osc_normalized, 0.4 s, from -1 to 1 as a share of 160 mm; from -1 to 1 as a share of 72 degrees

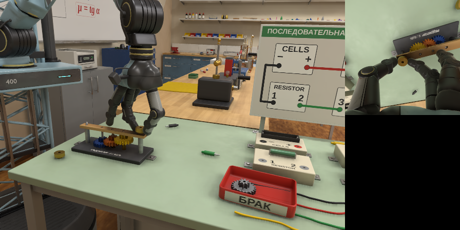R 744 64 915, -1 0 -100, -100 -4 1, 24, tips 0 -24 175, 30 94 177, 0 23 178, -30 95 176. Camera 1235 -384 1148, -62 73 -29, 76 65 3

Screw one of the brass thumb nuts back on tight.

[0.001, 0.000, 0.000, 0.007, -0.003, 0.454, 0.60, 0.000, -0.029, 0.002, 0.000, 0.000, 0.000, 0.000, 0.025, 0.002, 0.000, 0.000, 0.000]
